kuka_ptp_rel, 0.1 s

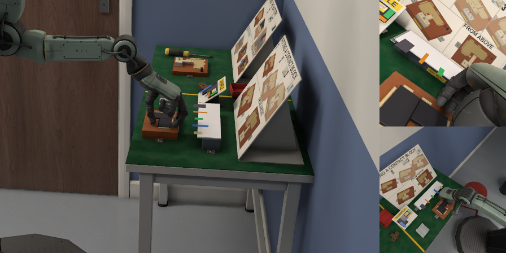R joints 15 -16 108 -4 -55 6, 461 -93 47, 0 0 -100, 94 -34 0, 50, tips 19 19 149, 30 90 150, 8 88 150, -14 52 68. Torso joints 787. Base. Camera -29 -1814 861, 29 86 -42, 96 -29 5

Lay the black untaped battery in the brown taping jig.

PTP_REL {A1 0.21, A2 -0.06, A3 1.62, A4 0.22, A5 -1.54, A6 -0.37}
GRIP(49.9)
SET_thumb({thumb_x -1.0, thumb_y 2.7, thumb_z 0.0})
SET_ring({ring_x 0.0, ring_y -1.1, ring_z 2.0})
